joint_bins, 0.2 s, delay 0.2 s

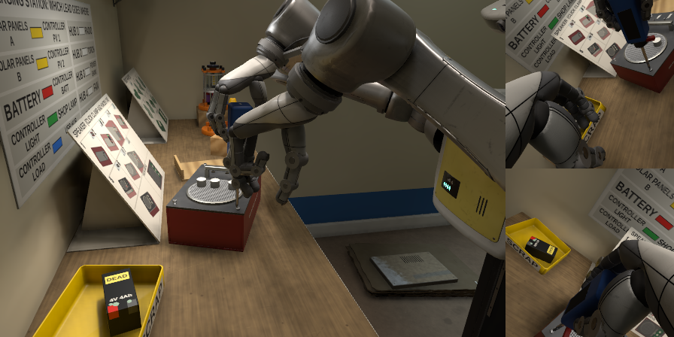R joints 93 47 -57 120 72 -95 81, 595 -22 1083, 1 3 -100, 99 17 1, 35, tips 14 23 134, 24 75 135, 7 75 135, -12 74 131. L joints 72 71 -36 128 88 -82 39, 563 195 1064, 0 0 -100, -82 57 0, 33, tips 15 -26 134, 26 -76 135, 7 -76 135, -11 -44 71. Torso joints 579. Base. Camera 615 645 1271, -7 -93 -36, -100 6 2

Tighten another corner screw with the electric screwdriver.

128 128 128 128 128 128 128 51 128 128 128 128 128 128 128 128 128 128 128 128 128 128 128 128 128 128 128 83 128 128 128 128 128 128 128 128 128 128 128 128 128 128 128 128
